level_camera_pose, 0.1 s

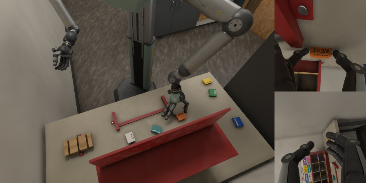R -523 683 630, -20 18 -96, 3 98 17, 30, tips 0 -24 144, 23 23 146, 0 23 147, -23 23 147. L 242 839 369, 20 80 -56, 94 0 34, 59, tips 0 41 145, 23 -100 132, 0 -37 147, -23 -100 132. Base. Camera 858, -2 85 53, 100 2 0
R369671408480518404503598517030t500500500i500500500m500500500r500500500 L560710342520580444594500534059t500500500i500500500m500500500r500500500 B500500500

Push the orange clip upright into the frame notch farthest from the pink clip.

Rm500501500 L561710342520580444594500534039t500494500i500497497m500506500r500496497
